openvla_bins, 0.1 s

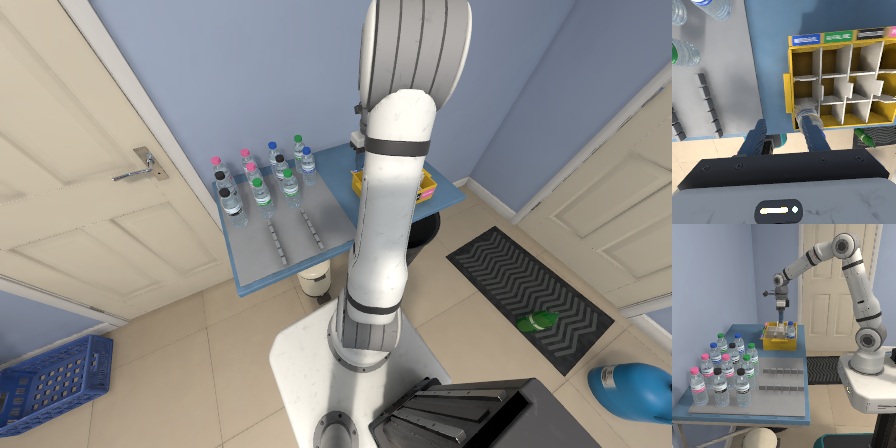R 102 -199 748, 0 59 81, 89 -36 26, 50. Base. Camera 692, 0 -60 -80

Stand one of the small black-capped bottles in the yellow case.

110 123 130 128 128 128 117 128 128 128
